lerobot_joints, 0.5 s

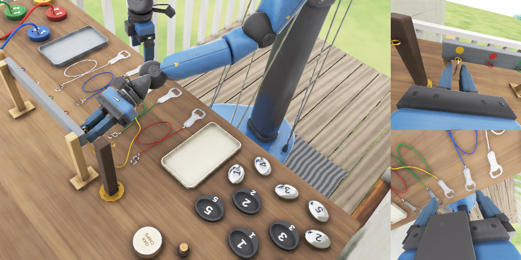R joints -25 25 85 0 -110 25, 532 -5 122, 0 0 -100, 0 -100 0, 94. L joints -3 25 59 -57 -23 -119, 780 254 136, 91 28 -31, 30 -95 0, 21. Torso joints 784. Camera 839 829 833, -34 -53 -78, -89 46 8
{"right_j1.pos": -25.0, "right_j2.pos": 24.9, "right_j3.pos": 84.6, "right_j4.pos": 0.0, "right_j5.pos": -109.5, "right_j6.pos": 25.0, "right_grip.pos": 100, "left_j1.pos": -2.9, "left_j2.pos": 24.8, "left_j3.pos": 59.4, "left_j4.pos": -56.8, "left_j5.pos": -23.2, "left_j6.pos": -119.1, "left_grip.pos": 22, "t1.pos": 783.5}

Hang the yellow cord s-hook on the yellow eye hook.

{"right_j1.pos": -25.0, "right_j2.pos": 24.8, "right_j3.pos": 84.8, "right_j4.pos": 0.0, "right_j5.pos": -109.6, "right_j6.pos": 25.0, "right_grip.pos": 100, "left_j1.pos": -4.3, "left_j2.pos": 17.9, "left_j3.pos": 72.2, "left_j4.pos": -48.7, "left_j5.pos": -28.0, "left_j6.pos": -127.9, "left_grip.pos": 40, "t1.pos": 783.6}
